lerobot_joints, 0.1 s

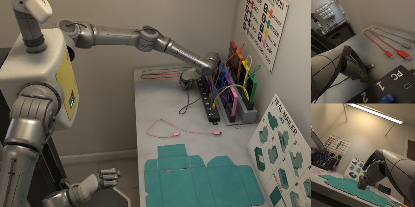R joints -15 68 -69 120 -112 -75 145, 276 -238 99, 84 31 -44, 47 -2 88, 9, tips 17 33 122, 18 68 124, 7 47 81, -11 44 71. L joints 64 37 -80 50 90 -105 -159, 642 403 4, 2 17 -99, 99 -12 0, 0, tips 19 -43 121, 20 -57 121, 7 -47 70, -11 -45 63. Torso joints 803. Base. Camera 398 -912 1025, 4 76 -65, 100 -8 -4
{"right_j1.pos": -15.1, "right_j2.pos": 68.5, "right_j3.pos": -69.4, "right_j4.pos": 120.1, "right_j5.pos": -111.6, "right_j6.pos": -74.9, "right_j7.pos": 145.4, "right_grip.pos": 9, "right_thumb_x.pos": 16.7, "right_thumb_y.pos": 32.6, "right_thumb_z.pos": 122.0, "right_index_x.pos": 18.0, "right_index_y.pos": 68.4, "right_index_z.pos": 123.8, "right_middle_x.pos": 7.2, "right_middle_y.pos": 47.0, "right_middle_z.pos": 80.6, "right_ring_x.pos": -10.7, "right_ring_y.pos": 43.8, "right_ring_z.pos": 71.5, "left_j1.pos": 64.4, "left_j2.pos": 37.5, "left_j3.pos": -79.9, "left_j4.pos": 50.1, "left_j5.pos": 90.2, "left_j6.pos": -105.3, "left_j7.pos": -158.8, "left_grip.pos": 0, "left_thumb_x.pos": 18.6, "left_thumb_y.pos": -42.9, "left_thumb_z.pos": 120.5, "left_index_x.pos": 20.2, "left_index_y.pos": -57.1, "left_index_z.pos": 121.1, "left_middle_x.pos": 7.3, "left_middle_y.pos": -47.4, "left_middle_z.pos": 70.1, "left_ring_x.pos": -10.7, "left_ring_y.pos": -44.6, "left_ring_z.pos": 62.7, "t1.pos": 803.1, "forward.pos": 0.0, "left.pos": 0.0, "turn_left.pos": 0.0}

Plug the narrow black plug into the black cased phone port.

{"right_j1.pos": -15.2, "right_j2.pos": 68.5, "right_j3.pos": -69.5, "right_j4.pos": 120.1, "right_j5.pos": -111.7, "right_j6.pos": -75.1, "right_j7.pos": 145.5, "right_grip.pos": 9, "right_thumb_x.pos": 16.9, "right_thumb_y.pos": 32.7, "right_thumb_z.pos": 122.0, "right_index_x.pos": 17.9, "right_index_y.pos": 68.3, "right_index_z.pos": 123.8, "right_middle_x.pos": 7.1, "right_middle_y.pos": 47.1, "right_middle_z.pos": 80.7, "right_ring_x.pos": -10.8, "right_ring_y.pos": 44.0, "right_ring_z.pos": 71.2, "left_j1.pos": 67.2, "left_j2.pos": 42.1, "left_j3.pos": -81.0, "left_j4.pos": 57.8, "left_j5.pos": 94.0, "left_j6.pos": -107.2, "left_j7.pos": -155.1, "left_grip.pos": 0, "left_thumb_x.pos": 20.6, "left_thumb_y.pos": -59.9, "left_thumb_z.pos": 113.5, "left_index_x.pos": 23.2, "left_index_y.pos": -42.1, "left_index_z.pos": 113.0, "left_middle_x.pos": 7.3, "left_middle_y.pos": -47.4, "left_middle_z.pos": 71.1, "left_ring_x.pos": -10.6, "left_ring_y.pos": -45.4, "left_ring_z.pos": 62.8, "t1.pos": 803.4, "forward.pos": 0.0, "left.pos": 0.0, "turn_left.pos": 0.0}
